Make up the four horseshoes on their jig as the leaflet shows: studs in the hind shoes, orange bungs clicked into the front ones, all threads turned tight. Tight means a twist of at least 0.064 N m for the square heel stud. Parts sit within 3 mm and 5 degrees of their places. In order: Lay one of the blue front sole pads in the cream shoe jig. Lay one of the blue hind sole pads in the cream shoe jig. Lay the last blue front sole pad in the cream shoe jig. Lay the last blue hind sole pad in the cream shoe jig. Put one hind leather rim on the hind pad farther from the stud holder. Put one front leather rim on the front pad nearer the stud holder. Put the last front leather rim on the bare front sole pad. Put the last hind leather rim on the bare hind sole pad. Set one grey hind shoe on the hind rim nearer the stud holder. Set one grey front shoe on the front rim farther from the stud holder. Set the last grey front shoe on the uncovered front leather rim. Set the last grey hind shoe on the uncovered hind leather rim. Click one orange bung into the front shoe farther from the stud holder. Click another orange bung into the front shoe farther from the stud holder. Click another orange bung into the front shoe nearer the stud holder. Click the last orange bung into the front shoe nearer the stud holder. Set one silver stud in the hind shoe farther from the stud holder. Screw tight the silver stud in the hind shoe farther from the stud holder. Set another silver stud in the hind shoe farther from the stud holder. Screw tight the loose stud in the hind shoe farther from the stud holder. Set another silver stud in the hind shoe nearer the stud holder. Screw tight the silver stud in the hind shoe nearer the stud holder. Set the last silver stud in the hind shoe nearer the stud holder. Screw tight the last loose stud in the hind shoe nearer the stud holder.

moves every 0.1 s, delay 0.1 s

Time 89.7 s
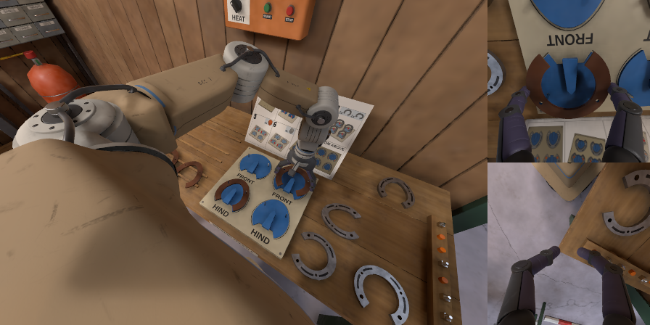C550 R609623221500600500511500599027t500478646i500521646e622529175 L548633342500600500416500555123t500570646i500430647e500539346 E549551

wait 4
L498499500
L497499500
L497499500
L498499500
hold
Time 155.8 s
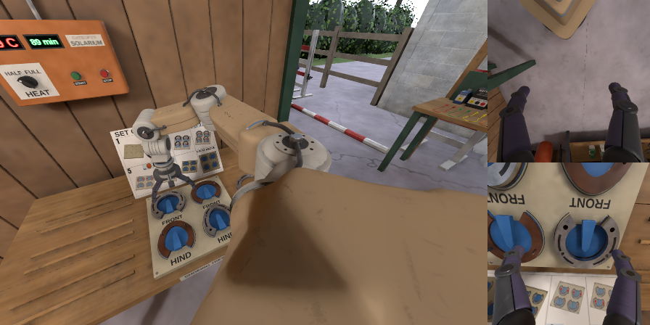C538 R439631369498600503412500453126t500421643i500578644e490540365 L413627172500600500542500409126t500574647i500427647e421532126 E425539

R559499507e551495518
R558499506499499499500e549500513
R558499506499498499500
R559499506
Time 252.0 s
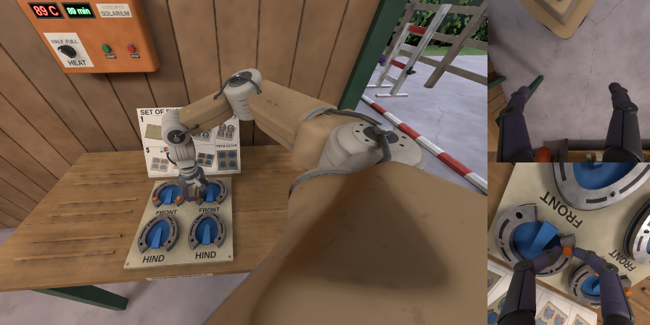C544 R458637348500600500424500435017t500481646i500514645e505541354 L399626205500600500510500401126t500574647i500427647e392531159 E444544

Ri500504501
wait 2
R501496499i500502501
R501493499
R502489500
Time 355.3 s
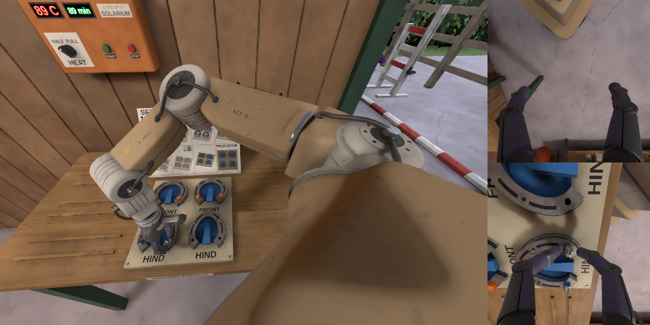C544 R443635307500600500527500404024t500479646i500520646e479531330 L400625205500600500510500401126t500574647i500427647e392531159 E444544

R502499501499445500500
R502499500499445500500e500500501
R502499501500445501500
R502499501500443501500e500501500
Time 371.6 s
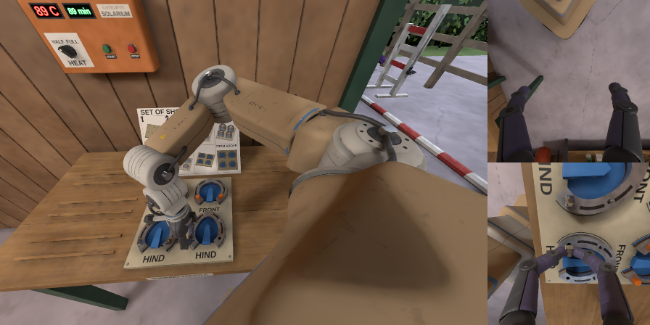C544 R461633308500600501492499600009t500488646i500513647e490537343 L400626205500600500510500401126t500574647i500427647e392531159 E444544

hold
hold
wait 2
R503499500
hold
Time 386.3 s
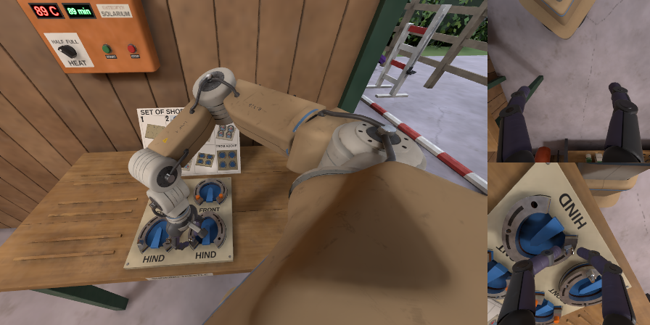C544 R461635308500600500462500408025t500479646i500521647e490537343 L400626205500600500510500401126t500574647i500427647e392531159 E444544

R501498500499443500500
R502498500500444500500
R502499500500444500500e496491496
R501499500500443500500
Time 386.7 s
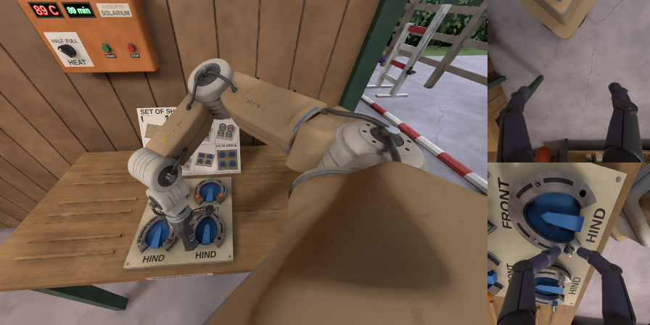C544 R461635308500600500546500411025t500479646i500521647e488532341 L399625205500600500510500401126t500574647i500427647e392531159 E444544

R501499500500444501500
R501499500499444501500
R502499500500443500500e499498499
R501499500500444500500
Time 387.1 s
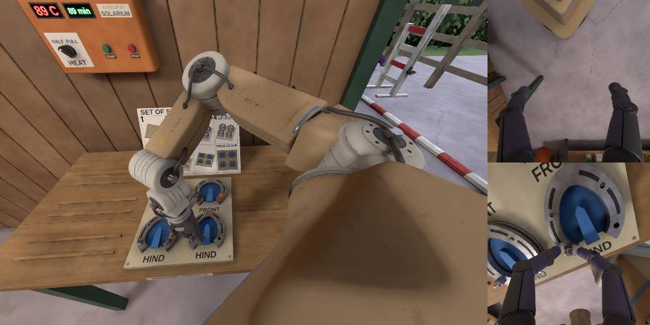C544 R461635308500600499597500475025t500479646i500521647e488530340 L400626205500600500510500401126t500574647i500427647e392531159 E444544

R501499500500443500500e499502499
R501498500500443500500
R502499500500444501500e502502503
R502499500499444501500
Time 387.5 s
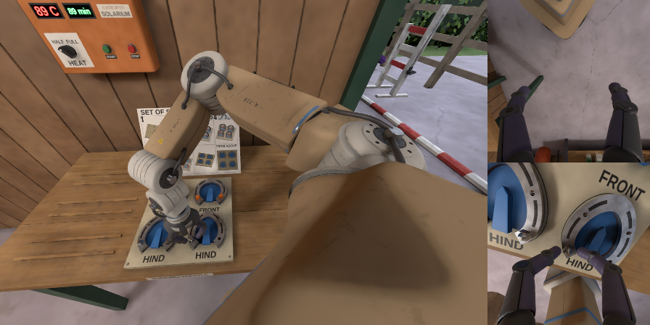C544 R461635308501600500587499548025t500479646i500521647e487530340 L399626205500600500510500401126t500574647i500427647e392531159 E444544

R502500500500448500500e499501499
R501499500500467500500
R501499500
hold
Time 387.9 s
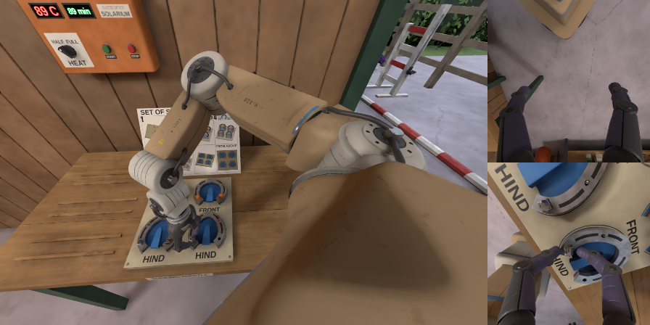C544 R461635308500600500535500594025t500479646i500521647e487530340 L399626205500600500510500401126t500574647i500427647e392531159 E444544

R502499500500500500500
Rt500506500i500495500
R501499500
Rt500506500i500495500
Rt500506500i500495500
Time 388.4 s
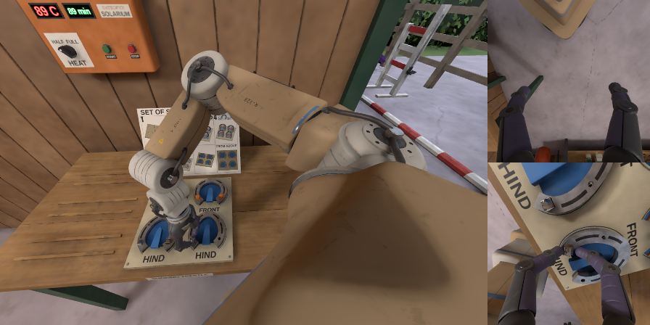C544 R461635308500600500534500594018t500484646i500518647e487530340 L399626205500600500510500401126t500574647i500427647e392531159 E444544

Rt500506500i500495500
Rt500500499i500495500
Rt500504498i500496498
Rt500508496i500491496
Rt500513495i500486493
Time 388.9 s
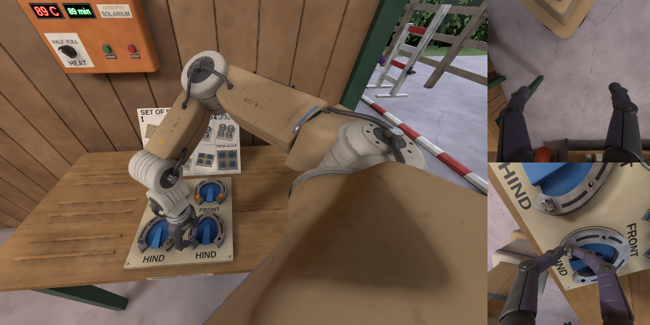C544 R461635308500600500534500594010t500487646i500513646e487530340 L399626205500600500510500401126t500574647i500427647e392531159 E444544

Rt500514494i500485493
R502498501500504500500t500513495
R502498501500524500500
R501499500500545500500t500512495i500484493
R501499500500555500500
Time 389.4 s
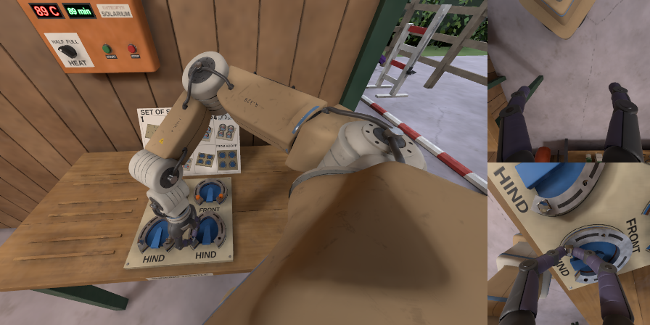C544 R461635308501600499556500583009t500488646i500513646e488532341 L400626205500600500510500401126t500574647i500427647e392531159 E444544

R501498500501556500500
R502498500501557500500
R502499500500556500500
R501499500500556500500
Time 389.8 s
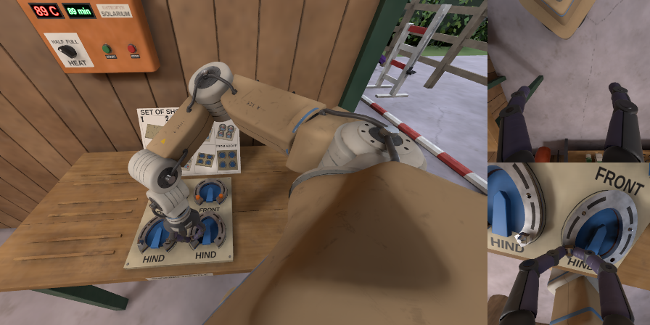C544 R461635308500600500599500513009t500488646i500513646e490537343 L400626205500600500510500401126t500574647i500427647e392531159 E444544

R501499500500557500500e501506501
R502499500500556500500
R502498500500557500500
R501498500500555500500
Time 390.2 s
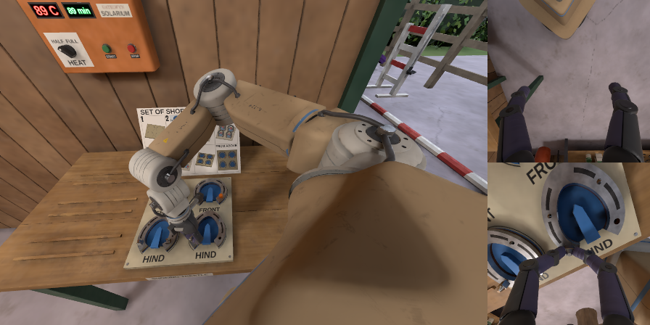C544 R461635308500600499574500433009t500488646i500513646e491540344 L400625205500600500510500401126t500574647i500427647e392531159 E444544

R501499500500556500500
R501499499500556500500e499500499
R501498499500557499500
R501498499500556499500e499502499
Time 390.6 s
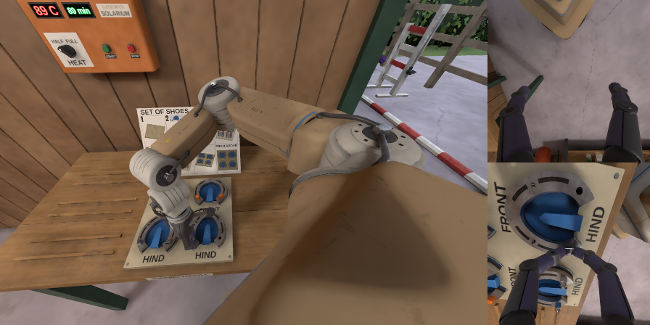C544 R461636308500600500499500400009t500488646i500513646e492542344 L399626205500600500510500401126t500574647i500427647e392531159 E444544

R501499500500557500500e499498499
R501499500500557500500
R501499500500556500500e500503500
R501498499500557500500e498497499
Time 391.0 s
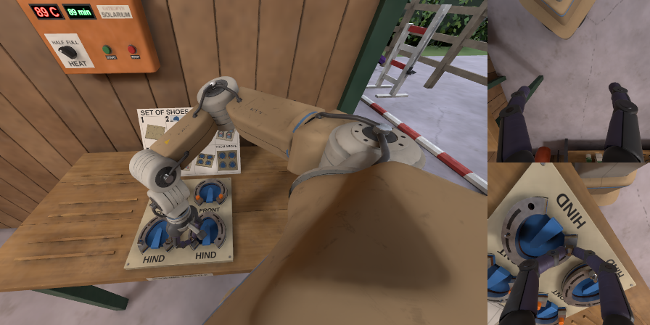C544 R461636308501600499423500436009t500488646i500513646e492543345 L399626205500600500510500401126t500574647i500427647e392532159 E444544

R501498499500556500500
R501499500500557500500e501505500
R501499500500554500500
R501498500500533500500
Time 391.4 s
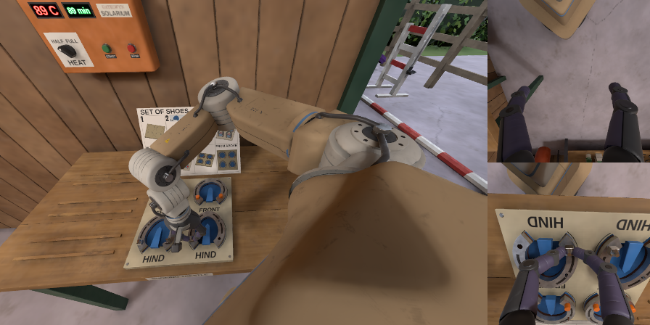C544 R461636308500600500401501515009t500488646i500513646e492544345 L399626205500600500510500401126t500574647i500427647e392531159 E444544

R501498500500512500500
hold
hold
Rt500509496i500488495
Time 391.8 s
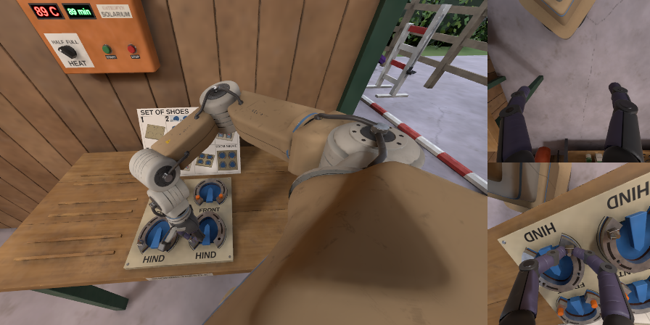C544 R461636308500600499406501534010t500487646i500514647e492544345 L399626205500600500510500401126t500574647i500427647e392531159 E444544

Rt500503499i500496499
Rt500499500i500501500
Rt500497500i500503500
Rt500495500i500505500
Rt500491499i500507499
Rt500494500i500504500
hold
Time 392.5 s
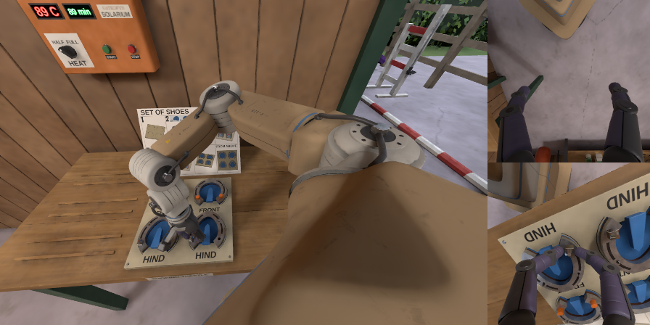C544 R461636308500600499406501534023t500480646i500520646e492544345 L399626205500600500510500401126t500574647i500427647e392531159 E444544

R502499500500496500500
R502499500500476500500
R501499500500455501500e496491498
R501499500500446501500
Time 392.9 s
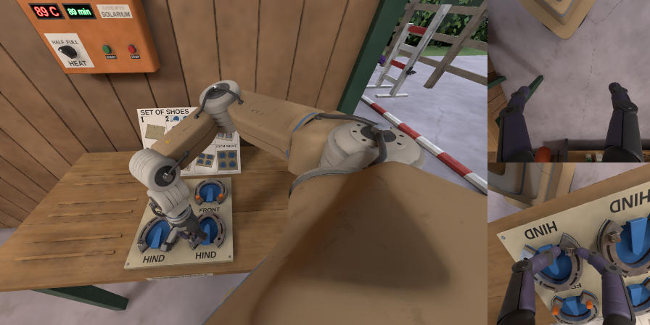C544 R461636308501600500400501509025t500479646i500521647e492542345 L399626205500600500510500401126t500574647i500427647e392531159 E444544

R501498500500444500500
R501497499500444500500
R501498500500444500500
R501499500500444500500e496490496
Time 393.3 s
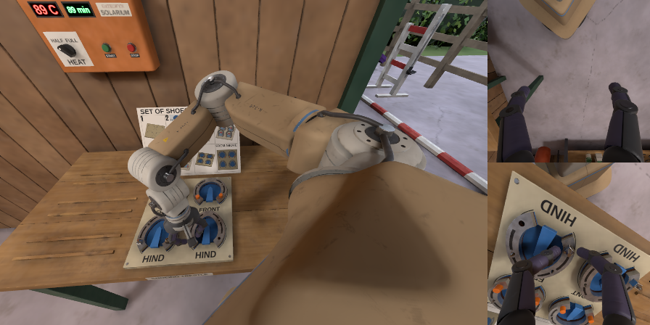C544 R461635308500600500421500439025t500479646i500521647e491539344 L399625205500600500510500401126t500574647i500427647e392531159 E444544

R502499500500444500500
R501499500500443500500
R501499500499444500500
R501499500499444500500e496489496
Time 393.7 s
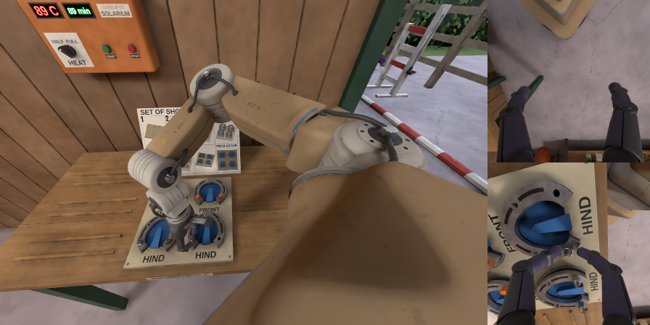C544 R461635308501600500504500400025t500479646i500521647e489535343 L400626205500600500510500401126t500574647i500427647e392531159 E444544

R502499500500444501500
R502498500500444501500
R501499500500445500500
R501499500500443500500e498497498
